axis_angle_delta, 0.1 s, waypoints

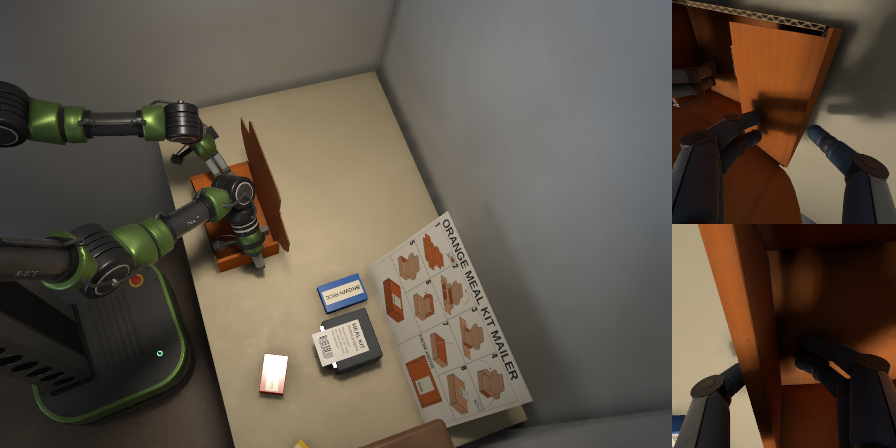R 509 -115 798, 7 0 -100, 1 100 0, 31, tips 0 -24 146, 12 29 144, -12 19 145. L 512 98 855, 31 -40 -86, -1 91 -42, 50, tips 0 35 146, 12 -33 147, -12 -32 147. Base. Camera 385 -585 2106, 24 33 -91, 91 -41 10

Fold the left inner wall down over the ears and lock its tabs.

right position: -0.3 0.1 -0.7; rotation: -0.56 -0.11 0.82 0.4; gripper: 3.4; thumb: 0.0 0.5 -0.1; index: 0.0 1.2 0.3; middle: 0.0 0.1 0.1
left position: 0.1 0.1 -0.9; rotation: 0.89 0.33 -0.32 7.9; gripper: 4.4; thumb: 0.0 -0.5 0.0; index: 0.0 0.1 0.0; middle: 0.0 0.4 0.0
base: 0.0 -0.1 0.0
